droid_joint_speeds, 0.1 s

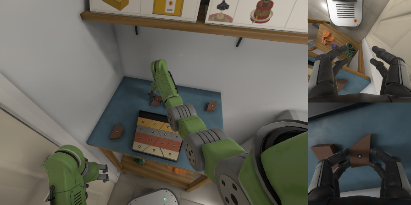R joints 1 42 10 46 138 122 88, 657 -207 32, 0 0 -100, 66 75 0, 42, tips 18 -29 146, 18 29 146, -18 29 146, -18 -29 146. L joints -1 -56 59 114 109 160 21, 276 191 69, 0 0 -100, 0 100 0, 58, tips 19 37 146, 18 -37 147, -18 -36 146, -18 37 147. Torso joints 790. Base. Camera 106 -21 730, 59 -17 -79, -28 -96 0

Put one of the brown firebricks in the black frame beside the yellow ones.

[0.00, -0.04, 0.28, 0.06, -0.30, 0.49, -0.30, 0.79, 0.000, -0.011, 0.001, 0.000, 0.000, 0.000, 0.000, 0.000, 0.000, 0.000, 0.000, 0.000, 0.00, 0.00, 0.00, 0.00, 0.00, 0.00, 0.00, 0.54, 0.000, 0.000, 0.000, 0.000, 0.000, 0.000, 0.000, 0.000, 0.000, 0.000, 0.000, 0.000, 0.000, 0.000, 0.000, 0.00]
